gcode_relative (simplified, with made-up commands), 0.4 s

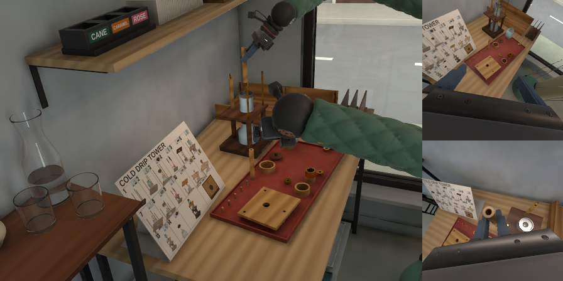R 923 -86 446, 69 16 -71, 23 -97 0, 16. L 760 486 432, 17 -75 -64, -97 -22 0, 110. Camera 710 1385 927, 21 -85 -49, -98 -20 -9

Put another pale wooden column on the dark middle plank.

T1 G91 G1 X-1.0 Y-28.4 Z3.7 A0.0 B0.1 C1.3 S0.1
T2 G91 G1 X0.2 Y-0.3 Z0.0
